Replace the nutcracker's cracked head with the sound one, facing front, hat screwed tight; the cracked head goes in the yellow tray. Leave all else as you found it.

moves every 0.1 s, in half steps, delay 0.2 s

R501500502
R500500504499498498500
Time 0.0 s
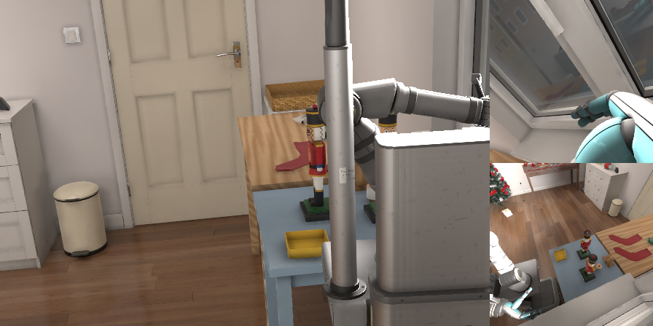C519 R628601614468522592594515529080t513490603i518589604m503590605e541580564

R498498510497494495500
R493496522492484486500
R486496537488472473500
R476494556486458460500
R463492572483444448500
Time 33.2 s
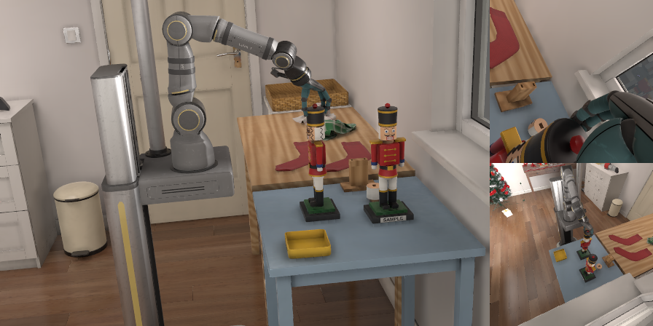C519 R542621718500600499584501555049t514508605i518570605m503570605e447550708

R503498496503370501500
R503498496503370501500
R503498496501370502500
R503498496501368502500
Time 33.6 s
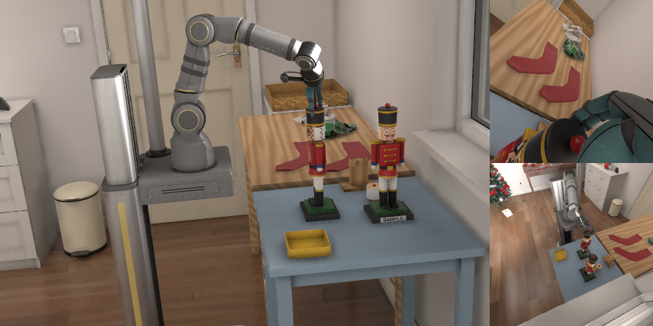C519 R542621718501600499521500598049t513508604i519570605m504570605e464552709

R503498496501378502500
R503498496501418502500
R504498498499460503500
hold
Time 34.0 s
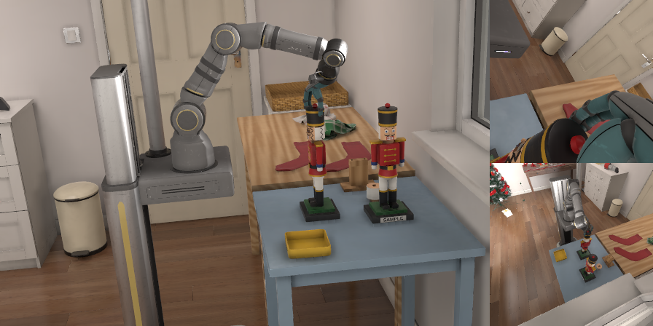C519 R542621717501600500448500585049t513508604i519570605m504570605e481560709

hold
hold
R502498499500502500500t499515499i499490499m500493499
R502496499500506500500t500504500i500497500m500498500
R502496499500518500500t500499500i500501500m500501500
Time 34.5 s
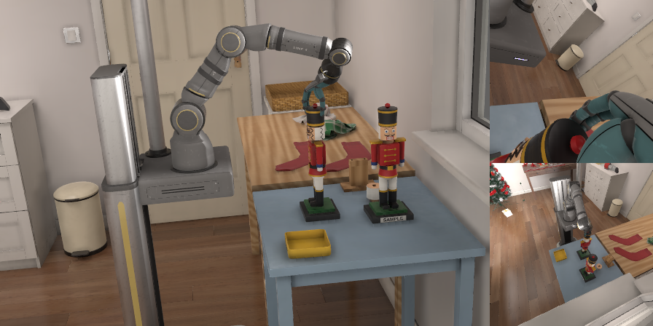C519 R542621717500600500440500580049t513508604i519570605m504571605e484562709

R504496498501538502500t500499500i500501500m500501500
R502498499501574502500t500498500i500502500m500502500
R502498499501606502500t500498500i500502500m500502500
R500498500500628500500t500495500i500505500m500505500
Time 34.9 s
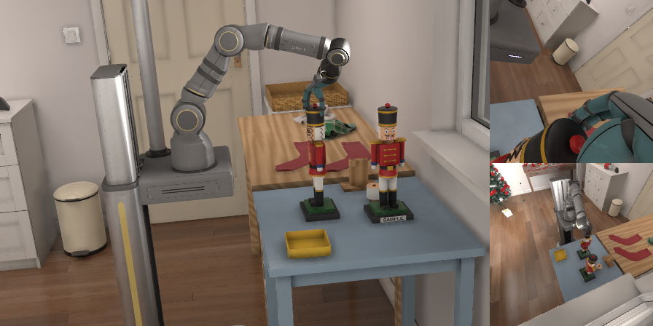C519 R542621717501600500448500585053t513506604i519572605m504572606e483561709

R500498500500636500500t500496500i499505500
R500498500500638500500i499502500m500502500
R500500500500638500500t500499500
R502500499500636500500t500501500
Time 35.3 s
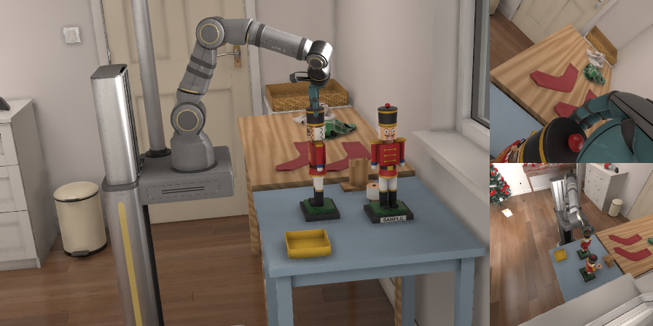C519 R542621717500600500515500599061t513503604i519577606m504577606e468554708

R502500499500632500500t500501500
R504498498500622500500
R504498500501610497500
R505498502501602497500
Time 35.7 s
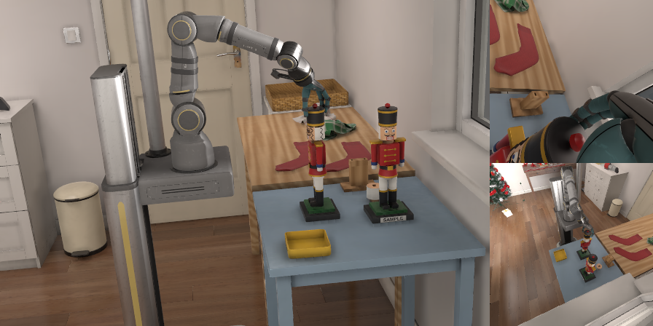C519 R542621717499600500583501556062t513502604i518577605m504577606e449550708

R504498503501600497500
R503498501500602500500
R504498498500608500500
R505500497500620500500
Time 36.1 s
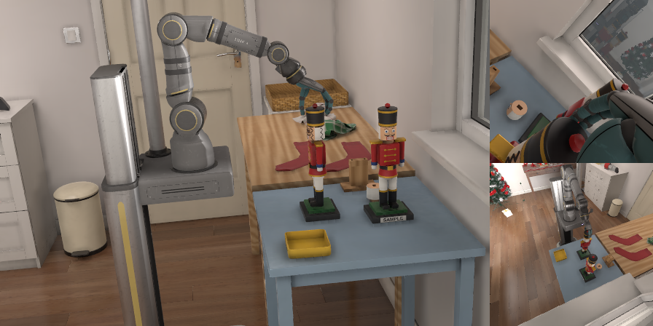C519 R542621718499600500599501488062t513502604i518577605m504577606e442550713

R507498496499632498500
R505498497498638496500
R504498495499640498500
R503500496499640498500
